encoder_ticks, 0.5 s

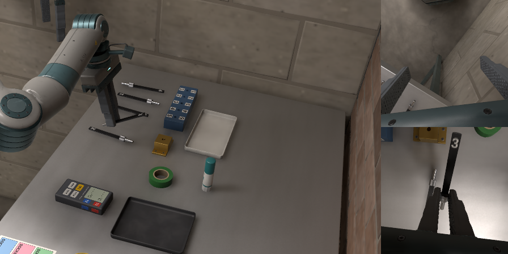R joints 40 57 -45 117 55 -101 -87, 545 -408 88, 16 -16 -97, -75 -66 -2, 15. L joints 124 -2 -141 108 123 -38 76, 523 -2 170, 0 0 -100, 0 100 0, 128. Torso joints 801. Camera 88 -1461 919, 45 67 -59, 86 -50 9
2507,2701,1538,3376,2671,900,1060,15,3461,2030,447,3274,3450,1618,2914,128,801

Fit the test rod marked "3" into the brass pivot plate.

2528,2670,1436,3395,2352,898,1074,8,3461,2030,447,3274,3450,1618,2914,128,801
